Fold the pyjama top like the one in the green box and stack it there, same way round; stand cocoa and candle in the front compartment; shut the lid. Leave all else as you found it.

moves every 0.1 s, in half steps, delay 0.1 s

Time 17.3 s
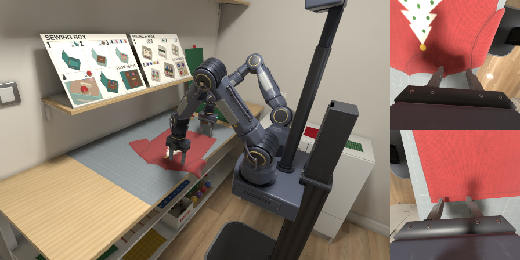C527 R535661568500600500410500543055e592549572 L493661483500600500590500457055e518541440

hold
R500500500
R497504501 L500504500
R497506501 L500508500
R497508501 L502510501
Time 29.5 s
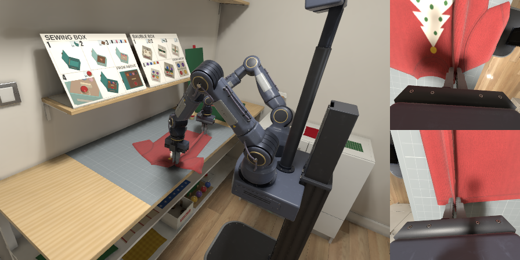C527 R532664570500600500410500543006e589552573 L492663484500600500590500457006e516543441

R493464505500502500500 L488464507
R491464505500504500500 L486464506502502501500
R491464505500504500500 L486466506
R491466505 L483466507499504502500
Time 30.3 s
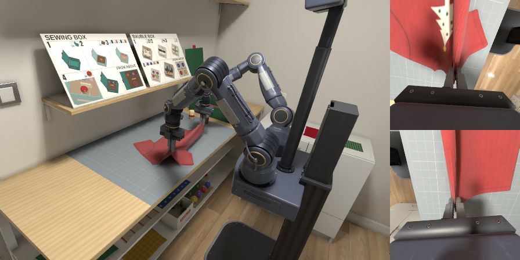C527 R527648572501600500411501545006e593547570 L485648488500600500589500455006e519540437

R488468505500502500500 L479468510
R488470505500504500500 L479470512500502500500
R488470505 L479470512500502500500
R488470507500504500500 L479470512500504500500
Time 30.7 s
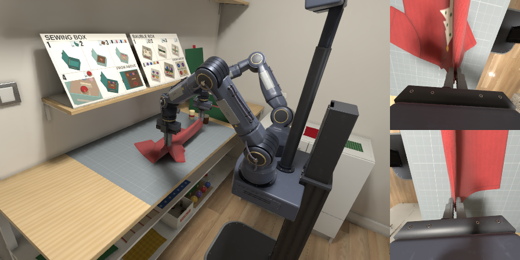C527 R524642573501600500412501547006e593546569 L480642490500600500588500453006e519539437

R488468507 L477470511
R488470507500504500500 L477470511500504500500
R488472507 L479470512
R488472507500504500500 L478472514499504502500
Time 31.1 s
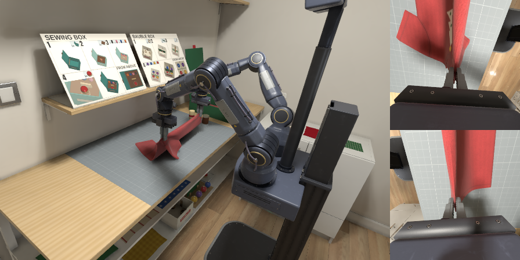C527 R521636575501600499413501549006e593545569 L475635493500600500587500451006e518540438

R486472506 L478472514499504502500
R485472508502504501500 L476474513500504500500
R485474508 L476474513
R488476507500502500500 L479476512500502500500
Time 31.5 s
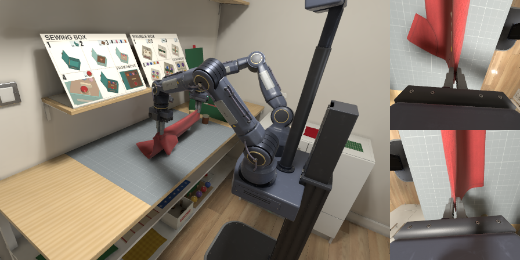C527 R518630577501600500414501551006e592545568 L470630496500600500586500449006e517541440

R488480505500502500500 L481480511
R491482505500502500500 L484482510501502503500
R494486504500502500500 L488486507
R494488504500502500500 L490488506500502500500
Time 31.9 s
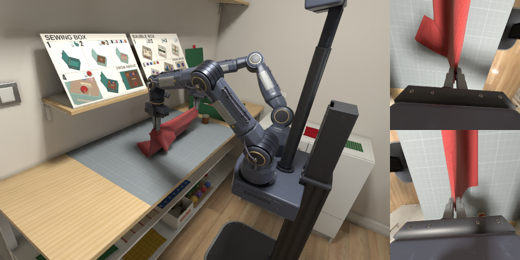C527 R515626578501600500415501553006e590546567 L465626498500600500585500448006e516543442

hold
hold
L501498498
R503498499
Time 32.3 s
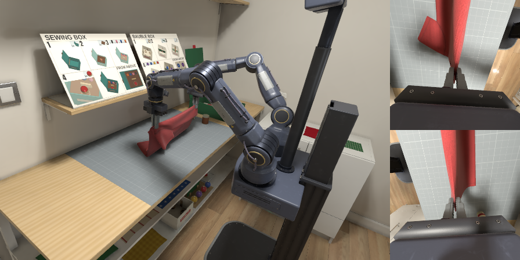C527 R514624579501600500416501554006e589546567 L463624499500600500585500447006e515544443

hold
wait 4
R506500496502500501500 L506500496
R512502495503500504500 L510500494501502503500
R515502492 L513502491503502504500
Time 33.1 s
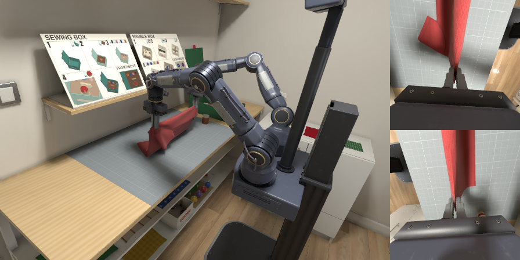C527 R514625579501600500416500554006e589546567 L464624499500600500585500447006e515544443

R518502491503502504500 L516502490504500504500
R519504489504502506500 L517504488504500506500
R520506487504500506500 L517506488504500506500
R522508486504500506500 L520508487504502506500
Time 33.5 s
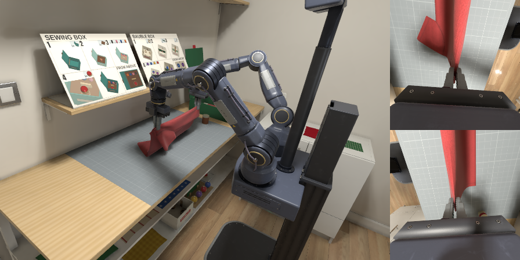C527 R517626577497600502416496554006e594543566 L466625497497600502584504446006e517541440

R522508486504500506500 L520510486504502506500
R523510485505500507500 L520510486504500506500
R524512483505502507500 L521512484505500507500
R524512483505502509500 L523514485505500509500
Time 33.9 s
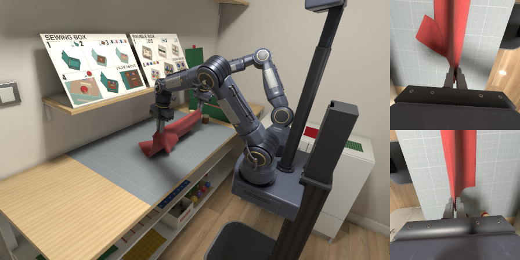C527 R521627574493600504416492554006e599539565 L470627495493600505584509446006e521538436

R523514485505500509500 L523514485505500509500
R522516486506500510500 L522514486505500507500
R522518486507500508500 L520518486507500508500
R520518486505500507500 L520520486506500510500
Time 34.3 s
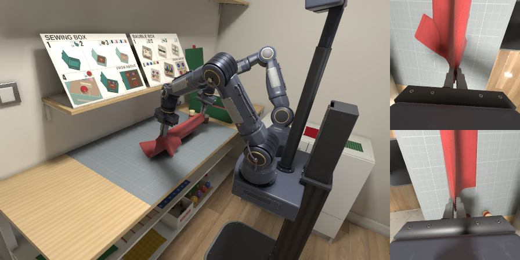C527 R526631571486599509417483554006e604536563 L475631492486599509583516446006e525535432

R520520487505500509500 L520520487505500509500
R521520488505500509500 L521520488505502507500
R522522486505500509500 L522522486505500507500
R520522487507500508500 L520522486505500509500
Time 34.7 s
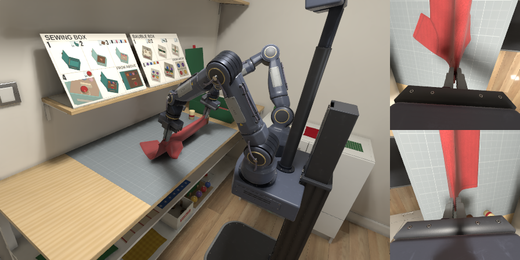C527 R530636568480597513419476553006e607534561 L479636489480597513581523447006e527533430

R520524487507500508500 L519522489505500509500
R520524487505500509500 L519524489506500510500
R519524489505500509500 L520524487506500510500
R519524489507500508500 L520524487505500509500
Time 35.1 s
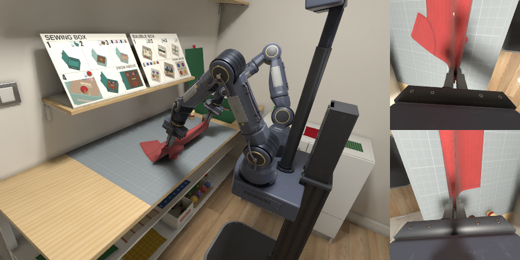C527 R534641566474595517420469552006e607532559 L482641487474595517580531448006e530531429

R520524487507500508500 L518524486505500509500
R517522488506500510500 L517522488506500510500
R516522490506500510500 L517520488506500510500
R515518492505500509500 L515518492505500507500
